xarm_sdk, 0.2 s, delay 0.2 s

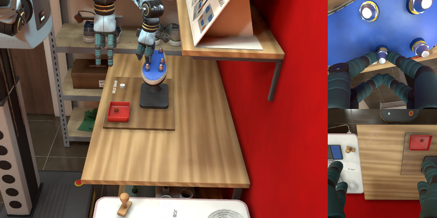R 359 -200 418, 0 0 -100, 0 100 0, 112, tips 19 -66 131, 19 66 131, -19 66 131, -19 -66 131. L 475 131 235, -13 4 -99, -27 -96 0, 11, tips 20 13 130, 19 -14 131, -19 -4 127, -19 6 128. Base. Camera 496 -1264 940, 4 82 -57, 100 -2 5
right.set_servo_cartesian([359.3, -200.2, 418.3, 179.9, -0.1, 180.0])
right.set_gripper_position(850)
right.move_thumb(18.6, -65.8, 131.2)
right.move_index(18.6, 65.7, 131.2)
right.move_middle(-18.6, 65.7, 131.2)
right.move_ring(-18.6, -65.7, 131.2)
left.set_servo_cartesian([474.7, 130.9, 234.8, 179.9, 7.9, -15.9])
left.set_gripper_position(82)
left.move_thumb(19.7, 13.1, 130.3)
left.move_index(18.6, -13.8, 131.0)
left.move_middle(-18.6, -4.2, 127.3)
left.move_ring(-18.6, 6.2, 127.7)
base.move(0.0, 0.0, 0.0)

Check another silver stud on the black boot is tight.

right.set_servo_cartesian([359.2, -200.0, 418.4, 179.9, 0.0, 180.0])
left.set_servo_cartesian([478.1, 136.9, 256.0, 180.0, 7.7, -3.4])
left.set_gripper_position(124)
left.move_thumb(19.5, 16.6, 129.8)
left.move_index(18.6, -17.5, 130.5)
left.move_middle(-18.6, -7.6, 127.5)
left.move_ring(-18.6, 9.6, 127.8)
